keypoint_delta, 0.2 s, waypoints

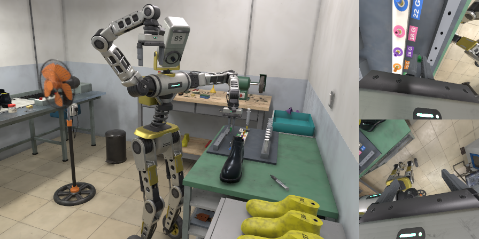R -122 108 1237, 0 100 0, -67 0 -74, 110. L 336 515 1614, 0 100 0, -94 0 35, 11. Base. Camera 624, 1 28 96, 100 -4 0

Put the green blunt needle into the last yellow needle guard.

R500500500 L536500538506500499497500502 B500500500
